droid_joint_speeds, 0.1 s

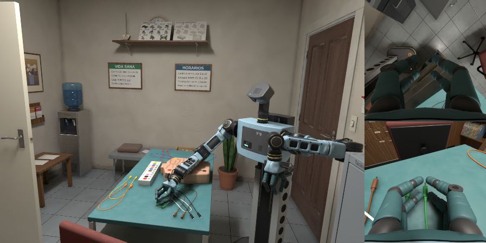R joints 32 29 -43 78 23 -24 110, 685 -152 28, 85 32 -42, 35 -94 0, 3, tips 19 -11 131, 19 9 130, -19 12 131, -19 -12 131. L joints 131 78 -118 126 -80 100 47, 368 321 211, 0 10 -99, 100 0 0, 23, tips 19 19 131, 19 -20 131, -19 -20 131, -19 19 131. Torso joints 685. Base. Camera 1261 870 693, -56 -80 -19, -82 57 2

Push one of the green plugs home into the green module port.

[0.00, 0.00, 0.00, 0.00, 0.00, 0.00, 0.00, 0.83, 0.000, 0.000, 0.000, 0.000, 0.000, 0.000, 0.000, 0.000, 0.000, 0.000, 0.000, 0.000, 0.00, 0.00, 0.00, 0.00, 0.00, 0.00, 0.00, 0.79, 0.000, 0.000, 0.000, 0.000, 0.000, 0.000, 0.000, 0.000, 0.000, 0.000, 0.000, 0.000, 0.000, 0.000, 0.000, 0.00]
